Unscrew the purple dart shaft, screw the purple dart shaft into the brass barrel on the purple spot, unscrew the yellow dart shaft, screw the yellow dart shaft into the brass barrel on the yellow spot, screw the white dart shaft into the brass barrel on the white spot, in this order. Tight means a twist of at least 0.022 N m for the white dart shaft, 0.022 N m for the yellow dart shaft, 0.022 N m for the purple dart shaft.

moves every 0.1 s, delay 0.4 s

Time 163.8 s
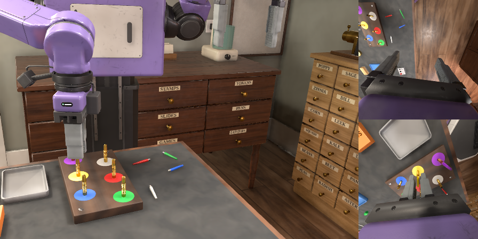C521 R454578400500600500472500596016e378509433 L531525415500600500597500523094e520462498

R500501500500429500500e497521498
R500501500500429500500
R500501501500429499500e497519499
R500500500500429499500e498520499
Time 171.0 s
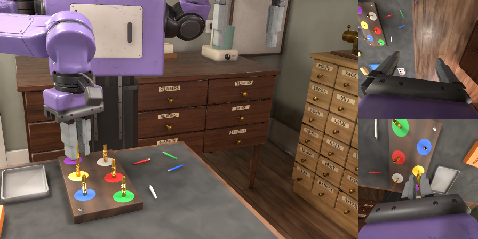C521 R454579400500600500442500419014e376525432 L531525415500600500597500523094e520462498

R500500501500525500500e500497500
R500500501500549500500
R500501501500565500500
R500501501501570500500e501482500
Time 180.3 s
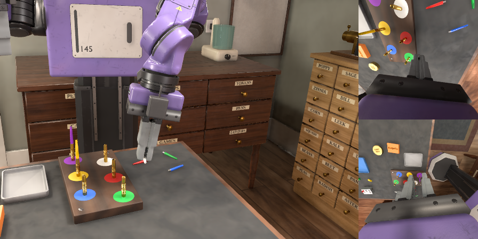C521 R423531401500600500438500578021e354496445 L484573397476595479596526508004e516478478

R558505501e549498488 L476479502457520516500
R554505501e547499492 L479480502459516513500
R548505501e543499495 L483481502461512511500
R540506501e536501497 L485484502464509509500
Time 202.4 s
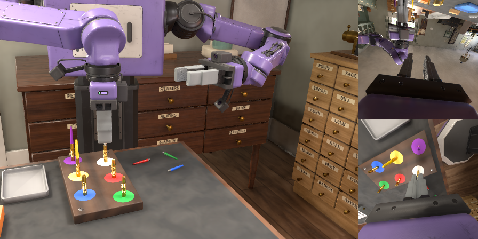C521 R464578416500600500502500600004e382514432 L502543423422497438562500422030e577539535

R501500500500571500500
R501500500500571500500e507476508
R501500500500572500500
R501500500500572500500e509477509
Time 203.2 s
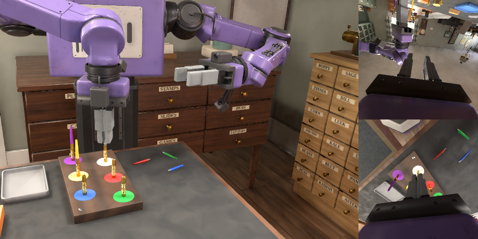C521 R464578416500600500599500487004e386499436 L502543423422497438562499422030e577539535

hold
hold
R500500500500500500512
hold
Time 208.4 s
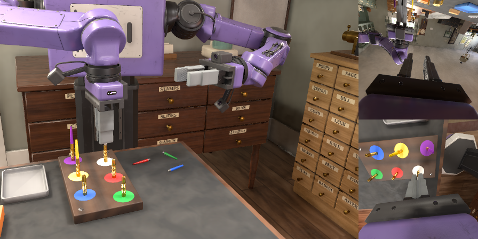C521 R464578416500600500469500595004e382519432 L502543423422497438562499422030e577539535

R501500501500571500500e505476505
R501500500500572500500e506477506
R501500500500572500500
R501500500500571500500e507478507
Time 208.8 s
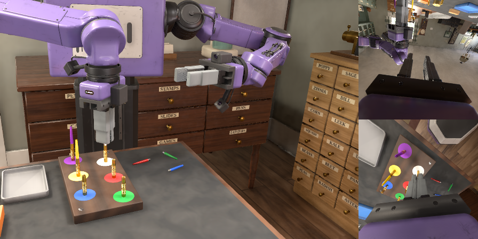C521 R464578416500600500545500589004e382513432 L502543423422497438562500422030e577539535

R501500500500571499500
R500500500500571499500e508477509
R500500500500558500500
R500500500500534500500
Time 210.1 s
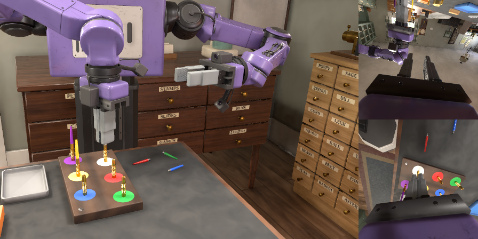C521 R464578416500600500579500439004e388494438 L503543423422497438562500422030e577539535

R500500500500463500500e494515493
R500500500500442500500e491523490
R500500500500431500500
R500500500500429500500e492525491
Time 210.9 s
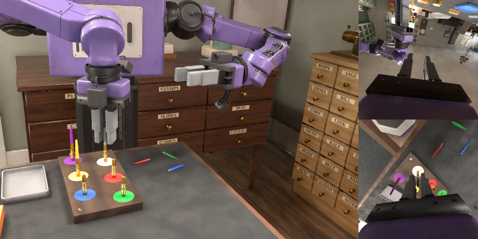C521 R464578416500600500600500505016e385502435 L502543423422497438562500422030e577539535

R499500500500429500500e495524496
R500500500500429500500
R500500500500429500500e499524497
R500500500500429500500
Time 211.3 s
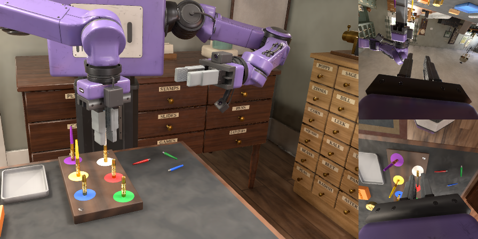C521 R464578416500600500558500581016e383511432 L503543423422497438562500422030e577539535

R500500500500429500500e497523499
R500500500499428499500
R500500500500428499500e500523500
R500500500500429500500e500524501
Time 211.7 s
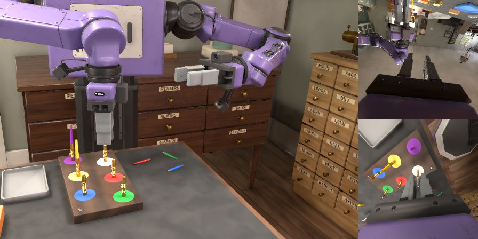C521 R464578416500600501473499596016e382520431 L503543423422497438562500422030e577539535

R500501501500429500500
R500501500499429500500e502524502
R500500500499429500500
R500500500500429500500e504524503
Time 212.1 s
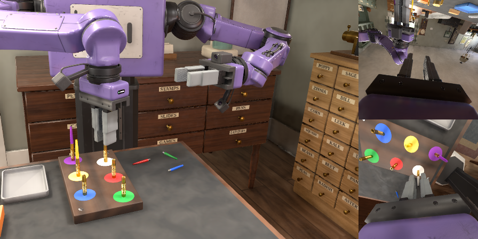C521 R464578416500600500413500549016e381525431 L503543423422497438562500422030e577539535

R500499500500429500500
R500501501500428500500e505522504
R500500500500428500500e505522505
R500500500500442500484
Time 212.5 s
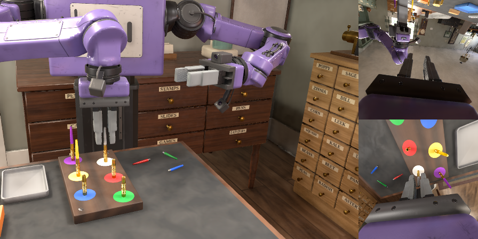C521 R464578416500600500412500452016e383536432 L503543423422497438562500422030e577539535

R500500500500466500500
hold
hold
R500500501500514500500
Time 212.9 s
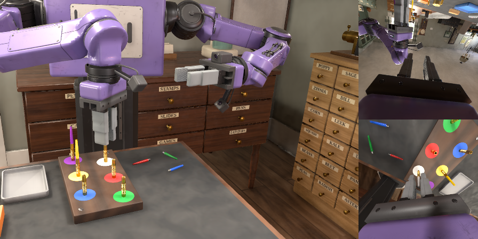C521 R464578416500600500482500402015e384543434 L503543423422497438562500422030e577539535

R500501501500538500500e496492498
R500501501500559500500
R500501501500569500500e495481496
R500501501501571500500
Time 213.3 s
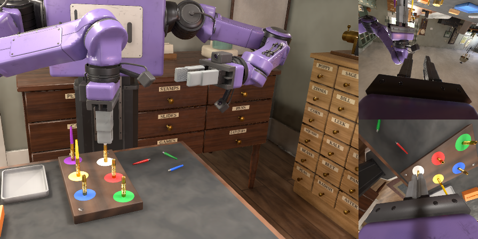C521 R464578416500600500502500400004e385544434 L503543423422497438562500422030e577539535

R500501501501572500500e495480497
R500501501501572500500
R500501501500572500500e497480498
R500501501500572500500
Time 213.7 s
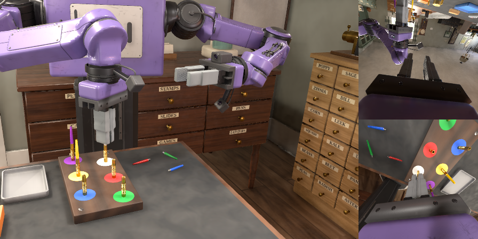C521 R464578416500600499445499416004e383539433 L502543423422497438562500422030e577539535

R500501501501572500500e500478498
R500501501501572500500e501479499
R500501501501572500500
R501501501500571500500e500477501
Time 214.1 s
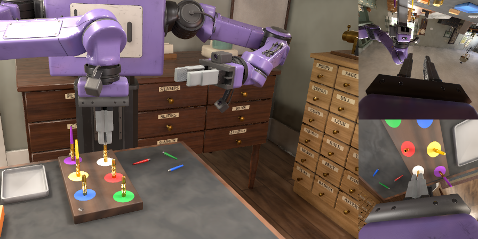C521 R464578416500600499400500502004e381529431 L502543423422497438562500422030e577539535

R501501501500571500500e503480501
R501501501501571500500
R501500501501572500500e502477503
R501500501501572500500e504478503
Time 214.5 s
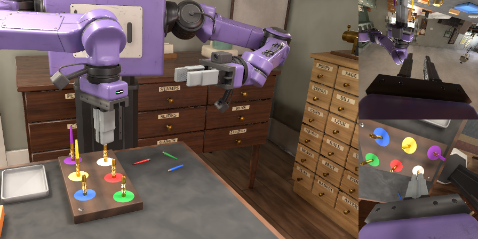C521 R464578416500600500439500580004e381521431 L502543423422497438562499422030e577539535

R501500501500571500500
R501500501500571500500e505476505
R501500501500571500500e505477506
R501500500501571500500
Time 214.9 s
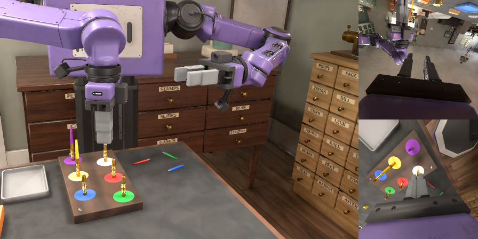C521 R464578416500600500524500597004e382513432 L502543423422497438562499422030e577539535

R501500500500571500500e507477507
R501500500500571500500
R500500500499572500500e508477509
R500500500500558500500
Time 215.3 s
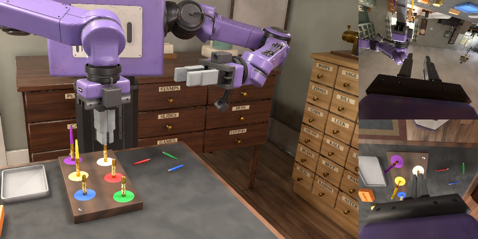C521 R464578416500600500591500542004e384504434 L502543423422497438562500422030e577539535

R500500500500534500500
hold
hold
hold
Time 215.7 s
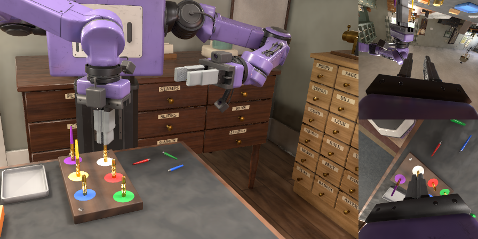C521 R464578416500600500589500455004e388496437 L502543423422497438562500422030e577539535

R500500500500500500512
hold
hold
R500500500
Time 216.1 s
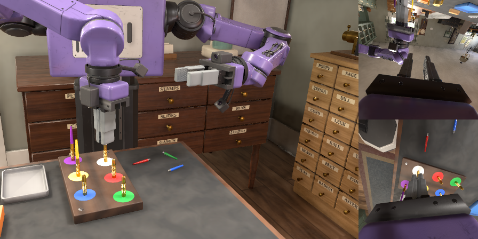C521 R464578416500600500579500439004e388495438 L502543423422497438562500422030e577539535

R500500500500496500500
R500500500500475500500e495509496
R500500500500451500500
R500500500500435500500e490524490
R500500500500430500500
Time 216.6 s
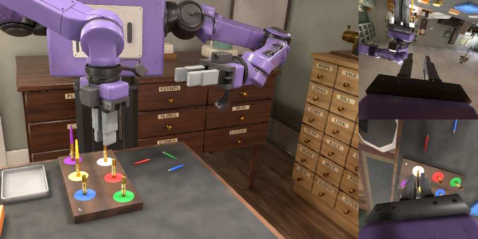C521 R464578416500600500579500439016e388495438 L503543423422497438562500422030e577539535

R500500500500429500500e491527491
R500501500500429500500
R499501500500429500500e492525494
R500500500500429500500
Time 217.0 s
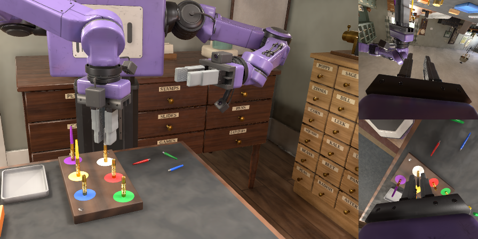C521 R464578416500600500600500494016e385502435 L503543423422497438562500422030e577539535

R500500500500428500500e496526495
R500500500500429500500
R500501500500429500500e496524497
R500500500500429500500e498523498
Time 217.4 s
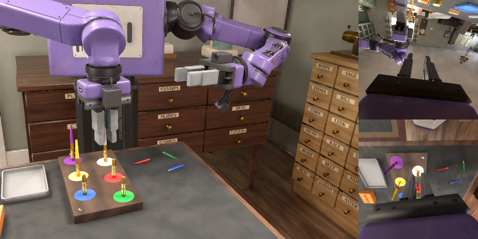C521 R464578416500600500567500574016e383510433 L503543423422497438562500422030e577539535

R500500500500428500500
R500500500500429500500e499522499
R500500500500429500500
R500500500500429500500e501523500
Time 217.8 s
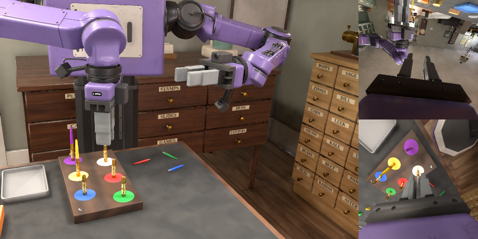C521 R464578416500600500484500599016e382519431 L503543423422497438562500422030e577539535

R500500500500429500500 Le500499500
R500501501500429500500e500526502
R500500500500429499500
R500501501500428500500e503524503
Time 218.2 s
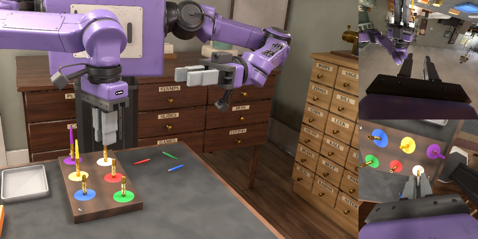C521 R464578416500600500419500558016e382525431 L503543423422497438562500422030e577539535

R500500500500428500500
R500500500500429500500e505523504
R500500500500429500500
R499500500500433500484e506522505
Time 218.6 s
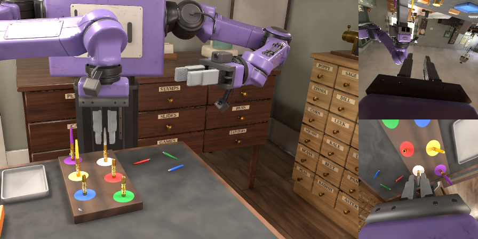C521 R464578416500600500407500463016e382535432 L503543423422497438562500422030e577539535

R500500500500454500500
R500501501500477500500
hold
R500501501500504499500
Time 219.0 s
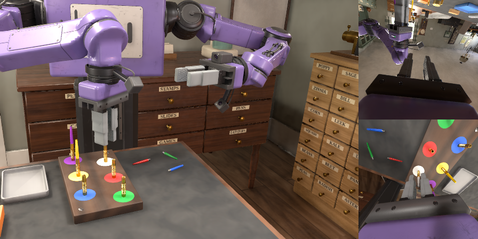C521 R464578416500600500472500404016e384542433 L503543423422497438562500422030e577539535

R500501501500526499500
R500501501500549500500e497485496
R500501501501566500500
R500501501501571500500e496480496
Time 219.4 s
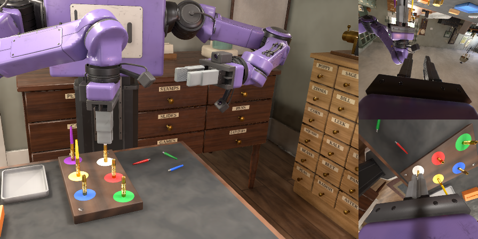C521 R464578416500600500502500400004e385544434 L503543423422497438562500422030e577539535

R500501501500572500500
R500501501500572501500e497478497
R500501501501572500500e499478497
R500501501501572500500e499480498
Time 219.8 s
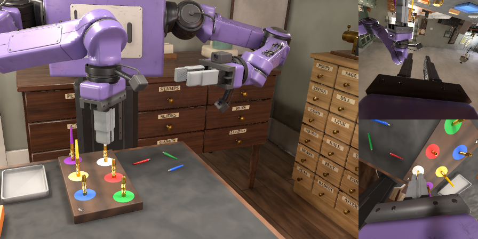C521 R464578416500600500455500411004e383540433 L502543423422497438562500422030e577539535

R500501501500572500500
R500501501500572500500e499478499
R500501501500572500500
R500501501501571500500e502481500
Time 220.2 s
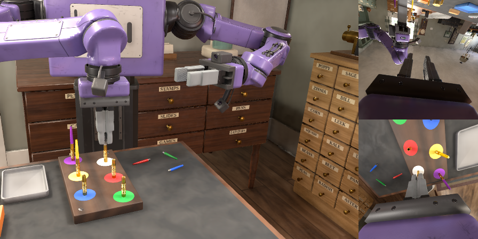C521 R464578416500600500400500490004e382530431 L503543423422497438562500422030e577539535

R500501501501571500500
R501501501501571500500e501479502
R501501501500572500500e503480502
R501501501500572500500
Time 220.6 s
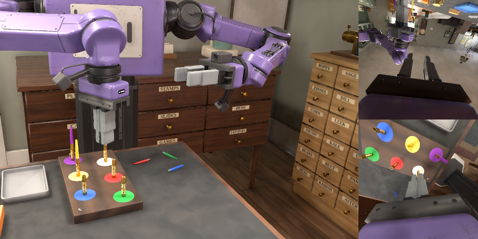C521 R464578416500600499431501572004e381522431 L502543423422497438562500422030e577539535

R501501501500571500500e505479503
R501501501501571500500
R501501501501571500500e505478505
R500500501500571500500
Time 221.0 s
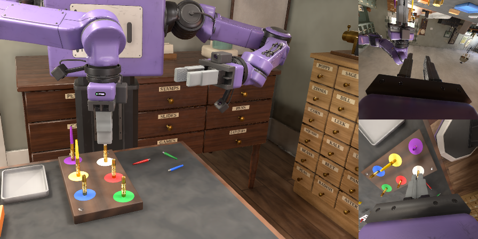C521 R464578416500600500513500599004e382514432 L502543423422497438562500422030e577539535

R500500501500571500500e506479506
R500500501500571500500
R500500501500572500500e508478508
R500500500500568500500
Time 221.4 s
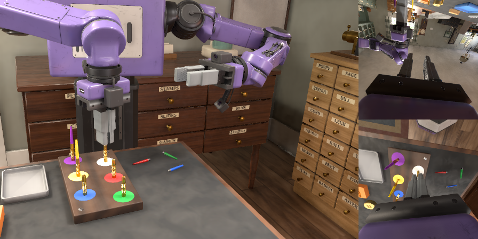C521 R464578416500600500586500552004e384505434 L502543423422497438562500422030e577539535

R500500500500547500500
hold
hold
hold
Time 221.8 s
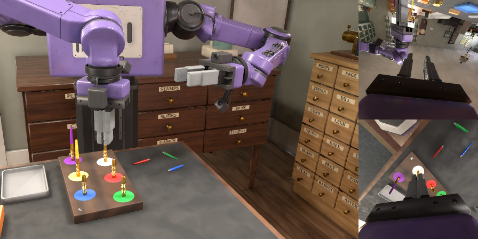C521 R464578416500600500597500476004e386499436 L502543423422497438562500422030e577539535

hold
R500500500500500500512
hold
hold
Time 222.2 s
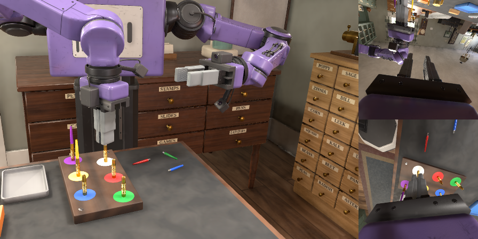C521 R464578416500600500579500439004e388494438 L503543423422497438562500422030e577539535

R500500500
R500500500500487500500e497507497
R500500501500463500500
R500500500500442500500e490522491
R500500500500431500500
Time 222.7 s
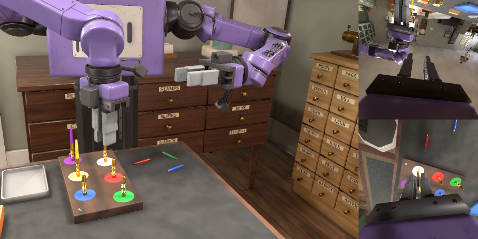C521 R464578416500600500579500439016e388494438 L503543423422497438562500422030e577539535

R500501500500429500500e490526491
R500501500500428500500
R500500500500429500500e493526493
R500500500500429500500
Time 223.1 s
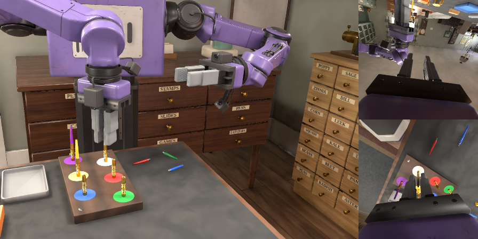C521 R464578417500600500599500483016e386501435 L503543423422497438562500422030e577539535

R500500500500429500500e495525495
R500500500500429500500
R500500500500429500500e498526496
R500501500500429500500
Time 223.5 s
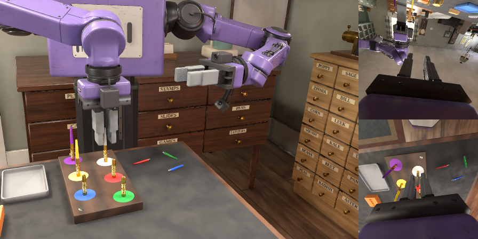C521 R464578417500600500575500566016e383510433 L503543423422497438562500422030e577539535

R499501500500429500500e498524498
R499501500500429500500
R500500500500428500500e500523500 Le500501499
R500499500499428500500
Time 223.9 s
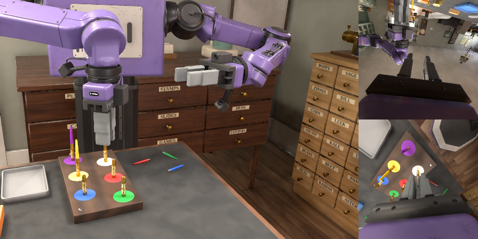C521 R464578417500600500495500600016e382518431 L503543423422497438562500422030e577539535

R500500500500429500500e500525501
R500500500500429500500
R500501500500429500500e502524502
R500500500500429499500
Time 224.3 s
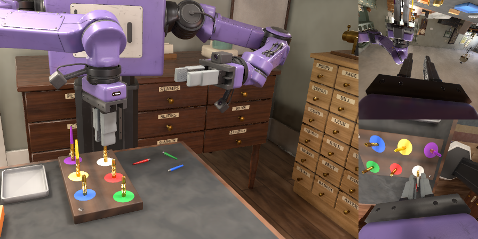C521 R464578416500600500419500558016e382526431 L503543423422497438562500422030e577539535

R500500501500429500500e504523503
R500500501500429500500
R500500501500428500500e505525505
R500500500500428500500
